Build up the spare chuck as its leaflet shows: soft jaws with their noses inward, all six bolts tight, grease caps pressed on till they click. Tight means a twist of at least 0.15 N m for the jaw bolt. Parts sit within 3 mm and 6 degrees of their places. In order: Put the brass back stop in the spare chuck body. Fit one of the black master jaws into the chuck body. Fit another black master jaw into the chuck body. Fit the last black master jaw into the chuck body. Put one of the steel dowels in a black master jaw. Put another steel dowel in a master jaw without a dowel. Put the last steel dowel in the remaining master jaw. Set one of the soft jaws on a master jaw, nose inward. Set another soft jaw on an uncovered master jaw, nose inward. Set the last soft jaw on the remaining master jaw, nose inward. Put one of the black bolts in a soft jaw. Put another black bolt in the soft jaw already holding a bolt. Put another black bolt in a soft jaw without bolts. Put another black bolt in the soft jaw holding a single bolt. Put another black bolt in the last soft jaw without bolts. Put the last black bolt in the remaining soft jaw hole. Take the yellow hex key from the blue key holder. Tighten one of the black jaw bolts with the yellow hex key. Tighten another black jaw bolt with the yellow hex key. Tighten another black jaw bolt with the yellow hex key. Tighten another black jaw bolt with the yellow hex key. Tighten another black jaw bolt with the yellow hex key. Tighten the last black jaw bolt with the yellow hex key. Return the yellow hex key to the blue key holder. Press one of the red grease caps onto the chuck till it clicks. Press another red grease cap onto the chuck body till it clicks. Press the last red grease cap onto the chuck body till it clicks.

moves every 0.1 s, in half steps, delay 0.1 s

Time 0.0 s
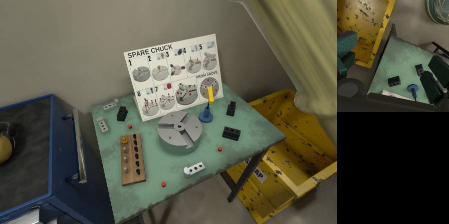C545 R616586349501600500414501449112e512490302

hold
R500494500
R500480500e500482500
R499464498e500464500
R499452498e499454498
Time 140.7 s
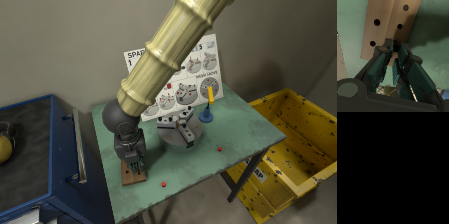C545 R470630319500600500598500521011e551485340

R587438530500502500500e616464503
R593444534
R595448533499502498500
R595452533499504498500
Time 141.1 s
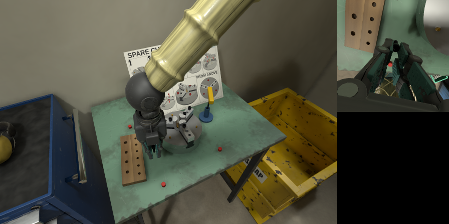C545 R487617325499600500598501520011e574477340

R598456534e626488487
R598464534501502497500e619498486
R577486528e589504492
R551506518
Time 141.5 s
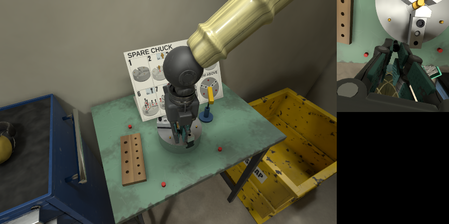C545 R508608332499600500598501518011e602474338

R524512509
hold
hold
hold
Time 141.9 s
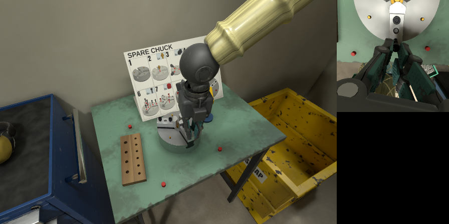C545 R515609335500600500598500518011e609475337

hold
R500504500499500503500
R501508502501500506500
R501510502
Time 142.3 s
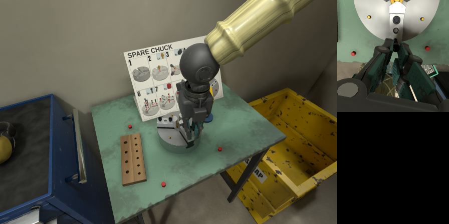C545 R515609335500600500598500517011e609476337

R500510500
R497512499
R497512499
R500510500
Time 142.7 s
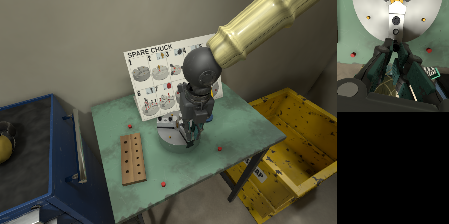C545 R515612335498600500598502517011e609476338

R502510499
R500510500
R500510500
R500510500
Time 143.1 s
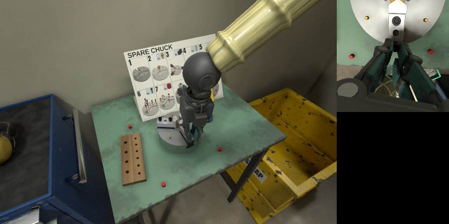C545 R515614335497600500598503517011e608477339

R499512498
R499510498
R500506500
R500500500
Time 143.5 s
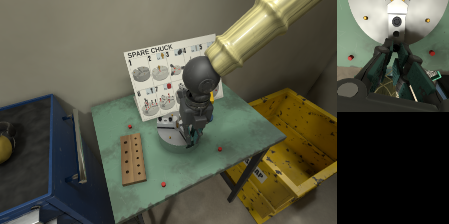C545 R515616335497600500598503518011e606478340

hold
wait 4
R500500500500500500510
R500500500500500500507
hold
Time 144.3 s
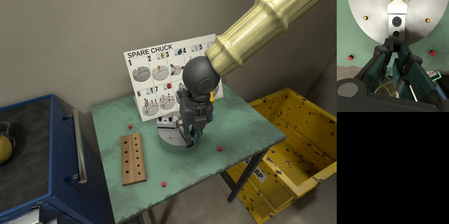C545 R515616335497600500598503518014e606478340

hold
R500492500
R501472502500502500500
R506454513500504500500
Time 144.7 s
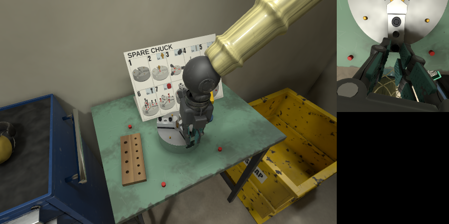C545 R515616335497600500598503517019e607478340

R518446543500508500500
R530448570499512498540e567508487
R538462586499514498540e563516493
R542474595499516498540e551518496
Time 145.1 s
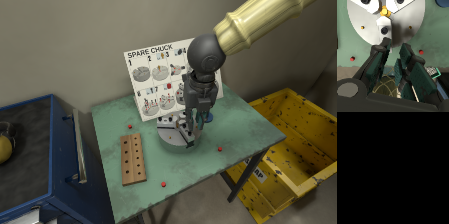C545 R518605343497600500599503512019e618476336

R540482596501516497540e539518499
R540488596501516497540e532520503
R541496598501516497540e525520506
R539504592501514497500e515520508
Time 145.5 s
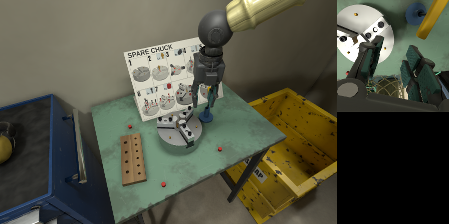C545 R527601364498600500600502500055e628481336

R530514570501510497500e505520511
R519518544
R507512519
R501504502502502499500
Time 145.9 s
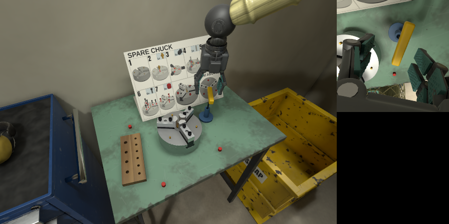C545 R534603380499600499600500493070e631485338

hold
hold
hold
R510526498498498501466
